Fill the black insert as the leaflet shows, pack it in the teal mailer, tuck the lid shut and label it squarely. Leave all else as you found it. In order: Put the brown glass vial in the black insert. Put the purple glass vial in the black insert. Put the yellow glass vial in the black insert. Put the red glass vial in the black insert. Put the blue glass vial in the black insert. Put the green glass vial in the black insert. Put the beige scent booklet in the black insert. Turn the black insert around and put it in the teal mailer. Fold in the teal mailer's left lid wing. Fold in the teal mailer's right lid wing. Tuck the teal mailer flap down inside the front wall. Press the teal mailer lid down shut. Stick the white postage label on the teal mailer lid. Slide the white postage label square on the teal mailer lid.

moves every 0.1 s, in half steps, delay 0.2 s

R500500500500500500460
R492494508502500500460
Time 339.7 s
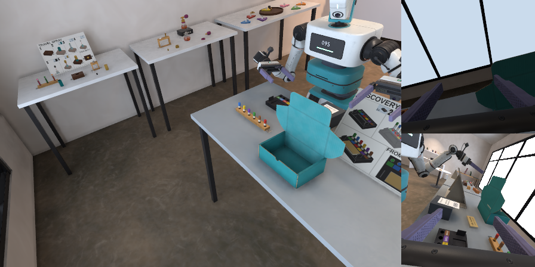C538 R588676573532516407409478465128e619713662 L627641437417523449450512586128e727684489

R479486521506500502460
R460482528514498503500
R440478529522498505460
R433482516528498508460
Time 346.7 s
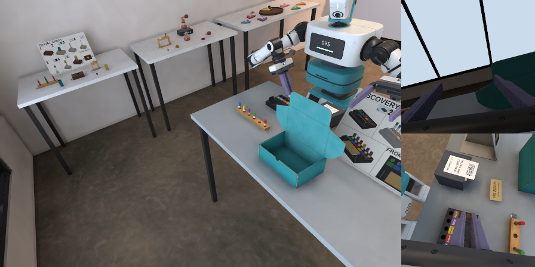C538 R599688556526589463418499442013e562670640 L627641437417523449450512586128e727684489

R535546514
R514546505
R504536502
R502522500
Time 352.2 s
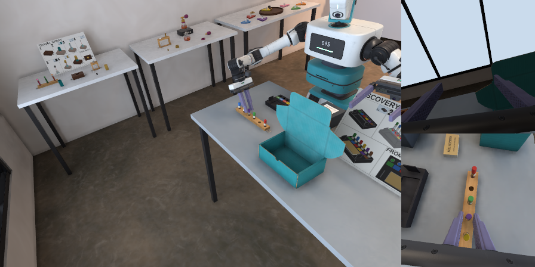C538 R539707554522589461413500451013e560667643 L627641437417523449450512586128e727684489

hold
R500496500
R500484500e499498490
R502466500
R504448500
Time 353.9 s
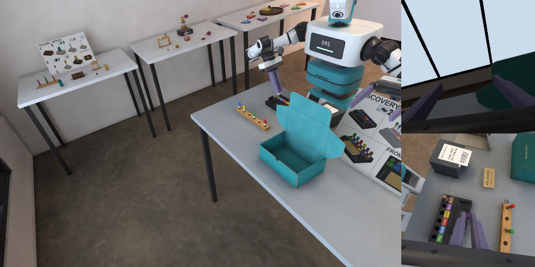C538 R586686563524590463417499444013e560665651 L627641437417523449450512586128e727684489

R585532515
R554542509500496498500
R524550503
R508542500
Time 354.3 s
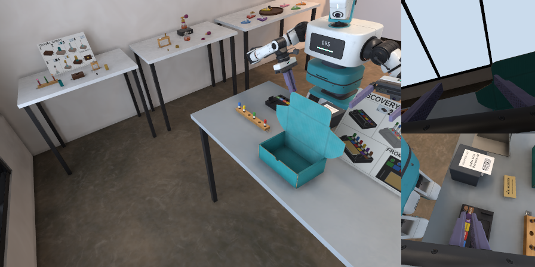C538 R604694566526590464419500441013e562670651 L627641437417523449450512586128e727684489

R502528500
R500514500
hold
hold
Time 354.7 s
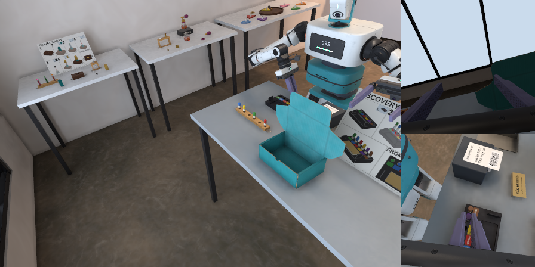C538 R605700566527589464420500440013e564674653 L627641437417523449450512586128e727684489

hold
R500502502
R498506504
R496508504
R498510502
R500512500
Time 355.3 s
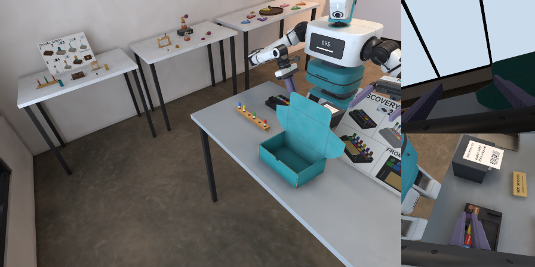C538 R605701566527589464420500440013e564674654 L627641437417523449450512586128e727684489

R500512500
R500514500
R500516502
R500512500
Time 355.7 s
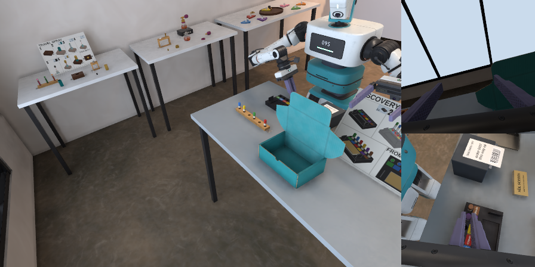C538 R604704567527589464420500441013e565675656 L627641437417523449450512586128e727684489

R500510500
R500510500
R500512500
hold
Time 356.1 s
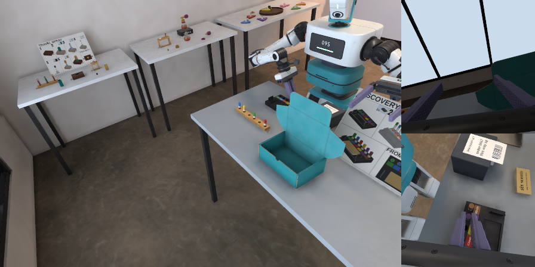C538 R604706567527589464420500441013e565676656 L627641437417523449450512586128e727684489

hold
R500500500500500500513
hold
hold
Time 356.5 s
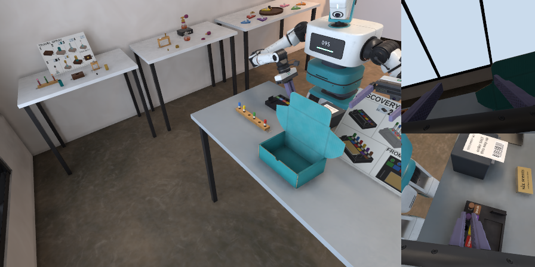C538 R604707567527589464420500441013e566677657 L627641437417523449450512586128e727684489

hold
hold
R498488502
R494474506
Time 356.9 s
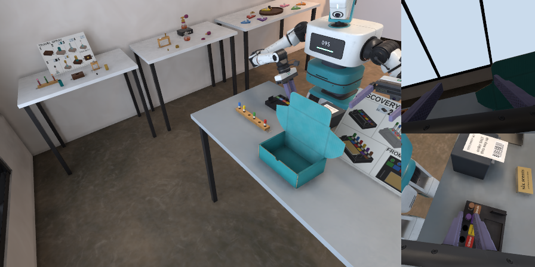C538 R604707567527589464420500441026e566677657 L627641437417523449450512586128e727684489

R483460509
R473450514500502500500
R445458511500506500500
R413478507502508500500
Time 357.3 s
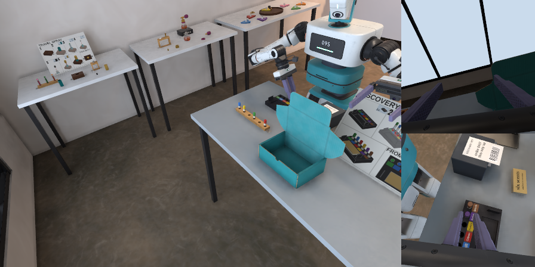C538 R601699569526589464419500441026e564672658 L627641437417523449450512586128e727684489

R398490504502510500500
R394494502500510500500
R394496498500510502500
R394496496500508502500
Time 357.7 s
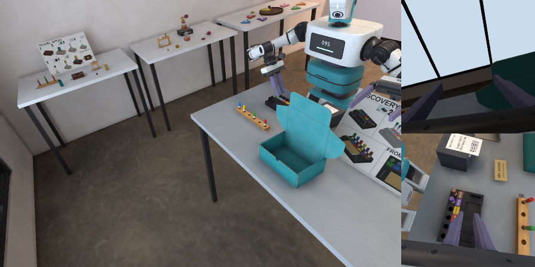C538 R583696570524590463416501446026e563669662 L627641437417523449450512586128e727684489

R394496492500508502500
R395498488
R397500484500504502500
R399500480500504502500
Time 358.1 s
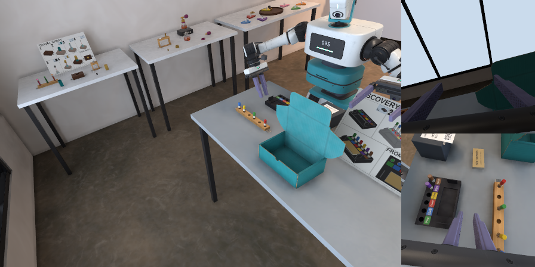C538 R559695568522589461413501451026e561665662 L627641437417523449450512586128e727684489

R407510481502504502500
R421524483502504502500
R451540489
R480550495
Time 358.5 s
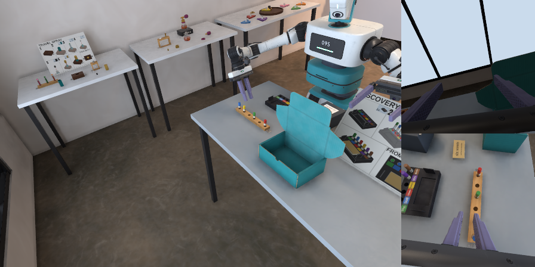C538 R538696565522590461412501453026e559661653 L627641437417523449450512586128e727684489

R496548498
R500536498
R502520498
R502508500
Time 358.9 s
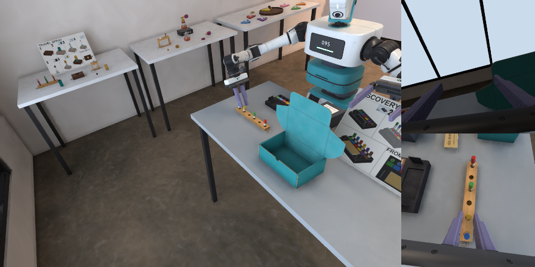C538 R533706564521590461411501454026e559664650 L627641437417523449450512586128e727684489

hold
hold
R500500500500500500474
hold
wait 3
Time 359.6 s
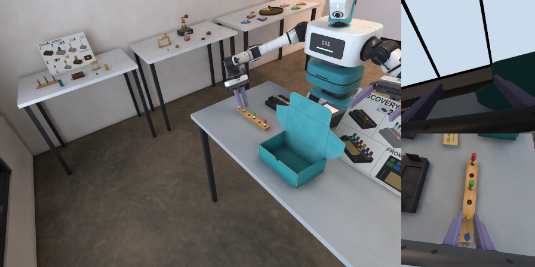C538 R534707564521590461411500454026e560665651 L627641437417523449450512586128e727684489

hold
R500498500
R500486500
R500472500
R502452500
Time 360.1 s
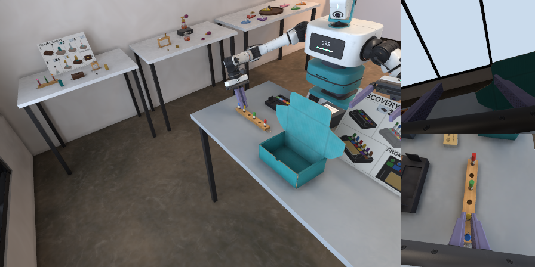C538 R534707564521590461411500454013e560665651 L627641437417523449450512586128e727684489

R508436500
R532436506
R559446513500498500500e501498522
R581458519
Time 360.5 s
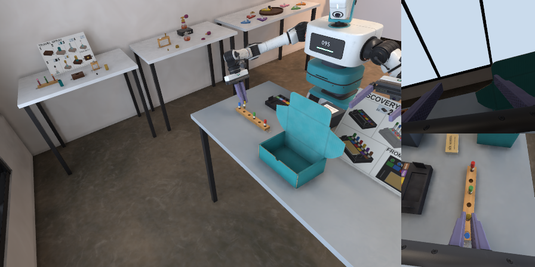C538 R534697564520590461411500454013e558661650 L627641437417523449450512586128e727684489

R597470520500496498500
R603480520500494498500
R605488518500494498500
R607494514500492496500
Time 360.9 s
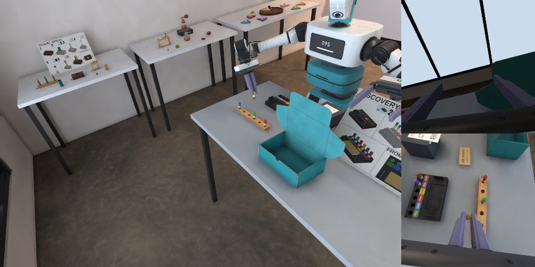C538 R551687567520590461412499453013e559661657 L627641437417523449450512586128e727684489

R607502512500492496500
R606508508500490498500
R606514506500488498500
R602522506500488498500
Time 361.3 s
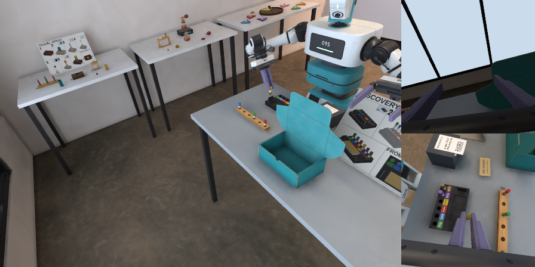C538 R574686571522590462414499449013e560663661 L627641437417523449450512586128e727684489

R596528504500490498500
R568538502500492498500
R534548502
R514546501
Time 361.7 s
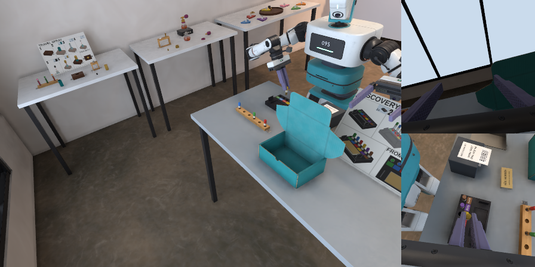C538 R597690572525590464419499442013e561667659 L627641437417523449450512586128e727684489

R504534500
R500518500
hold
hold
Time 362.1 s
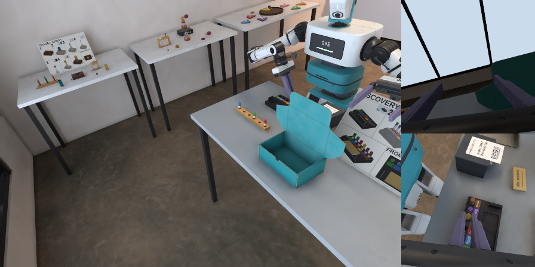C538 R602700572526590465420500440013e564672661 L627641437417523449450512586128e727684489

hold
R498502504
R496506506
R498508504
R500510500
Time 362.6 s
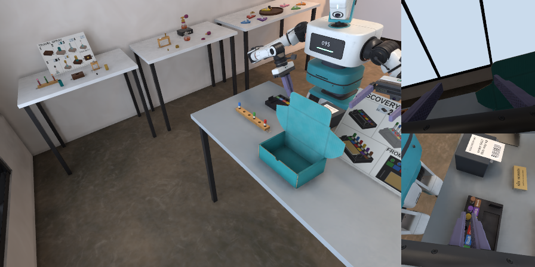C538 R601701573526590465420500441013e564672662 L627641437417523449450512586128e727684489

R500510500
R500510500
R500512500
R498516502
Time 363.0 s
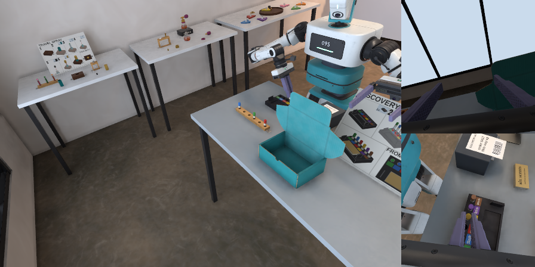C538 R601703573526590464420500440013e565673663 L627641437417523449450512586128e727684489

R498512500
R500510500
R500510500
R500512500
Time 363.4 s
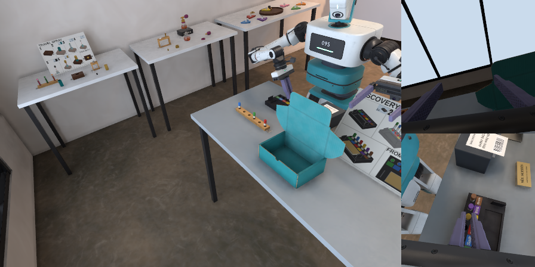C538 R601706573526590465420500440013e566674664 L627641437417523449450512586128e727684489

hold
R500504500
hold
hold
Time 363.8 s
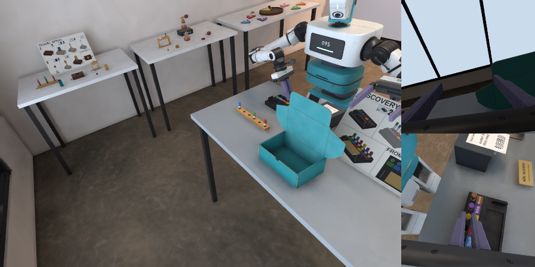C538 R601707573526590464420500440013e566675665 L627641437417523449450512586128e727684489

R500500502500500500513
hold
R500500500
hold
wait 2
